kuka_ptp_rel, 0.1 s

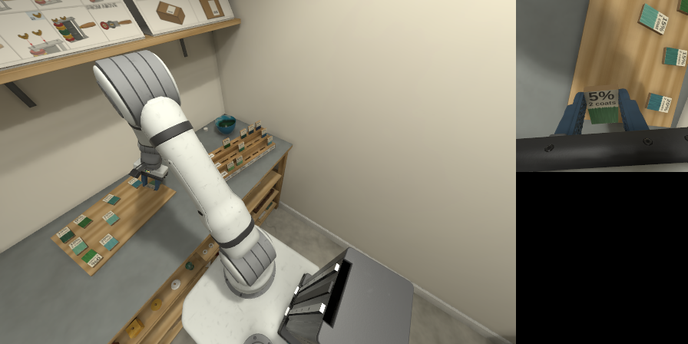R joints 10 30 112 41 35 19, 594 -7 971, 22 35 -91, 84 40 36, 39. Torso joints 547. Base. Camera -32 87 1574, 37 -53 -76, -82 -57 0

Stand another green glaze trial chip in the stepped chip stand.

PTP_REL {A1 4.86, A2 -0.70, A3 1.73, A4 5.92, A5 1.94, A6 -0.63}
GRIP(0.1)
